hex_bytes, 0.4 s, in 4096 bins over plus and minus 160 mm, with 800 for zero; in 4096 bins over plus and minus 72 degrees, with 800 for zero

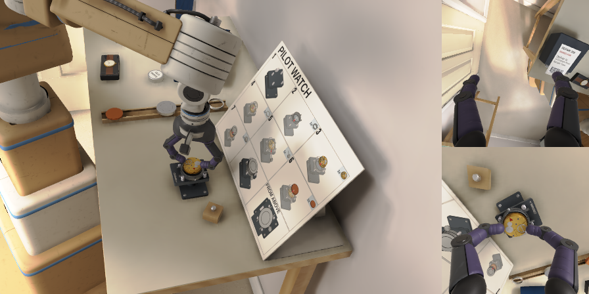R -6 763 690, 0 100 0, -97 0 26, 34, tips 0 -26 131, 0 25 131. L -355 610 1492, 0 100 0, 59 0 -80, 126, tips 0 75 146, 0 -74 147. Base. Camera 1693, 6 71 70, 100 -8 0

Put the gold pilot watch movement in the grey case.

7FB8018127F77FD7FAD938008008008008008008047FB803800800800000800800800800800800800800800
